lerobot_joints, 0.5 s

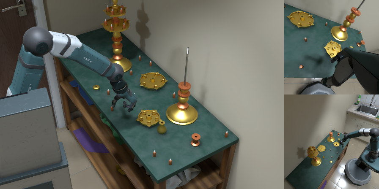R joints 81 16 120 29 30, 156 -433 102, 25 34 -91, -27 -88 -40, 41, tips 15 8 124, 15 85 126, 6 43 74. Torso joints 485. Base. Camera -1064 -75 1253, 72 -27 -65, -35 -94 0
{"j1.pos": 81.3, "j2.pos": 16.1, "j3.pos": 120.0, "j4.pos": 28.7, "j5.pos": 30.0, "grip.pos": 42, "thumb_x.pos": 15.0, "thumb_y.pos": 8.5, "thumb_z.pos": 124.0, "index_x.pos": 15.0, "index_y.pos": 84.8, "index_z.pos": 125.5, "middle_x.pos": 6.0, "middle_y.pos": 43.3, "middle_z.pos": 74.4, "t1.pos": 485.2, "forward.pos": 0.0, "left.pos": 0.0, "turn_left.pos": 0.0}

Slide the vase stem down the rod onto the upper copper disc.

{"j1.pos": 81.5, "j2.pos": 16.2, "j3.pos": 119.9, "j4.pos": 28.7, "j5.pos": 29.9, "grip.pos": 42, "thumb_x.pos": 14.9, "thumb_y.pos": 8.8, "thumb_z.pos": 124.0, "index_x.pos": 14.9, "index_y.pos": 84.8, "index_z.pos": 125.4, "middle_x.pos": 6.0, "middle_y.pos": 43.4, "middle_z.pos": 74.5, "t1.pos": 485.2, "forward.pos": 0.0, "left.pos": 0.0, "turn_left.pos": -14.1}
